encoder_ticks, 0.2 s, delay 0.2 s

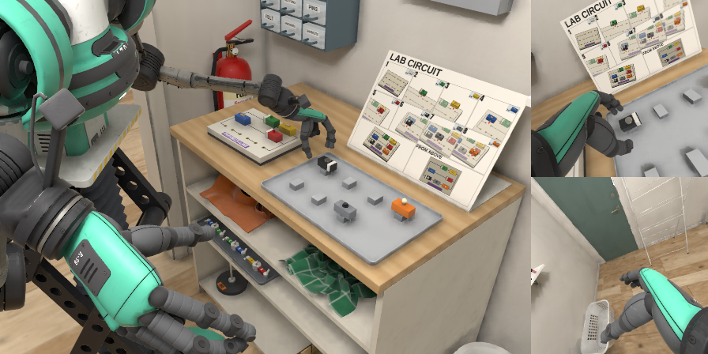R joints -8 17 57 140 48 -91 69, 347 -447 425, 71 49 -51, 43 -87 -23, 96, tips 15 -12 123, 21 106 124, 4 106 125, -13 107 122, -28 104 102. L joints -12 33 -1 102 4 -54 67, 437 386 83, 21 -15 -97, -71 -70 -5, 58, tips 15 -10 124, 24 -83 126, 6 -84 125, -10 -41 66, -21 -39 60. Torso joints 406. Base. Camera 434 -776 766, -10 83 -56, 99 11 -2
1960,2238,2696,3638,2597,1013,2832,96,15,-12,123,21,106,124,4,106,125,-13,107,122,-28,104,102,1907,2426,2033,3213,2089,1435,2815,58,15,-10,124,24,-83,126,6,-84,125,-10,-41,66,-21,-39,60,406,0,0,2048

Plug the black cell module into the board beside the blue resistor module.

1960,2237,2698,3639,2598,1012,2831,96,15,-12,123,21,106,124,4,106,125,-13,107,122,-28,104,102,1976,2392,2000,3090,2062,1493,2812,40,15,-24,123,24,-75,125,6,-75,124,-10,-41,65,-21,-39,59,406,0,0,2048
